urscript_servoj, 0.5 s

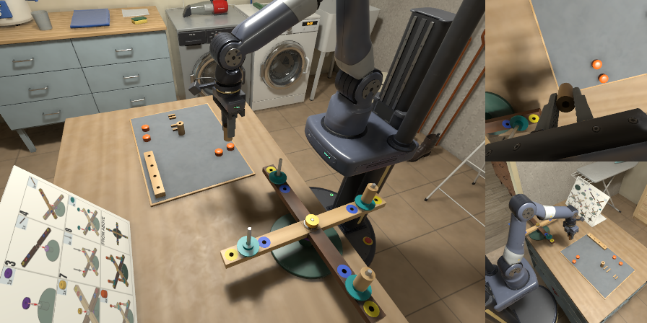R joints -4 30 86 0 63 -2, 507 27 177, 0 0 -100, 10 -99 0, 25. Torso joints 533. Base. Camera 696 637 636, -26 -69 -67, -94 34 2
servoj([-0.0618, 0.5321, 1.4997, -0.0043, 1.1046, -0.0393])
rq_move(197)
set_torso([0.533])
set_base([0.000, 0.000, 0.0000])

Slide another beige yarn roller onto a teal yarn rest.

servoj([-0.3046, 0.3625, 1.5793, 0.0012, 1.1960, 0.2286])
rq_move(254)
set_base([0.000, 0.000, 0.0001])
